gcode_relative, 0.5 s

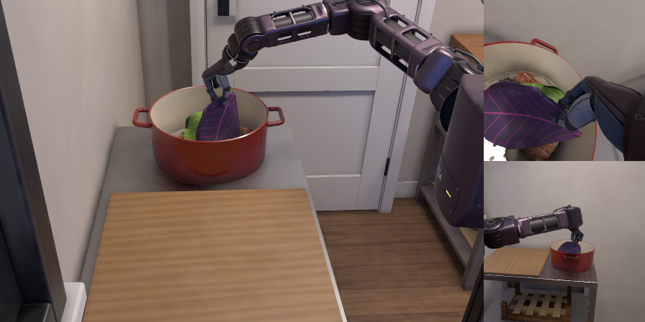R 562 -409 145, -7 3 -100, 88 -47 -7, 3, tips 13 21 104, 20 37 104, 5 36 105, -9 36 47, -18 35 43. Base. Camera 446 801 763, 3 -84 -55, -100 -5 2

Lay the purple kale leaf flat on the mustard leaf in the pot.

G91 G1 X32.4 Y-17.4 Z-39.1 A0.5 B1.4 C0.1 S0.0
